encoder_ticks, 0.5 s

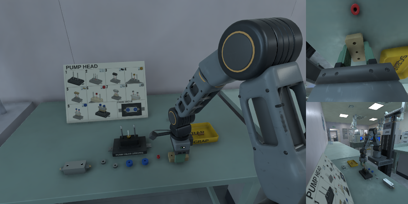R joints -22 25 122 0 32 108, 412 140 17, 0 0 -100, 100 5 0, 36. Torso joints 456. Base. Camera -86 253 544, 87 -3 -49, -5 -100 -2
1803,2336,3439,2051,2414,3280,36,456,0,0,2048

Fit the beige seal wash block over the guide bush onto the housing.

1772,2255,3381,2050,2552,3312,0,456,0,0,2048
